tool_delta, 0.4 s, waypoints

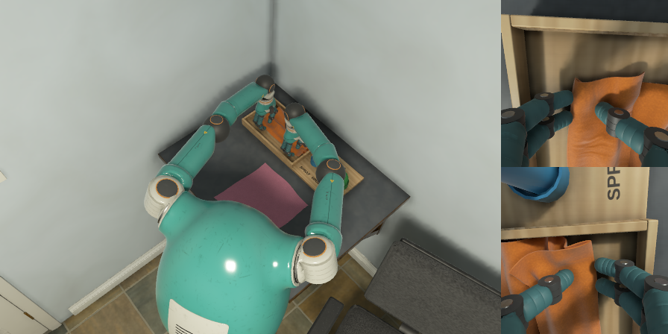R 148 1519 1090, 6 100 4, -77 7 -63, 21, tips 0 -20 145, 12 18 146, -12 18 146. L 39 1518 1224, 3 100 3, 77 -4 64, 21, tips 0 19 146, 12 -19 147, -12 -19 147. Base. Camera 1550, -1 83 55, 100 2 0

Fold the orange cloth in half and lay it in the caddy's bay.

R500503500500500500486t500508501i500493501m500493501 L501497500500500500483t500490500i500508500m500508500 B500500500
